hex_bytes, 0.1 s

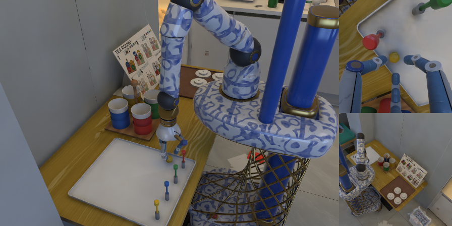R -15 770 772, -1 100 0, -99 -1 -12, 39, tips 0 -28 146, 24 14 147, -24 14 146. Base. Camera 1558, -1 60 80, 100 1 0

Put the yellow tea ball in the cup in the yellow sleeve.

7F77F6860800800800B9B800800800800800800800800800800800800
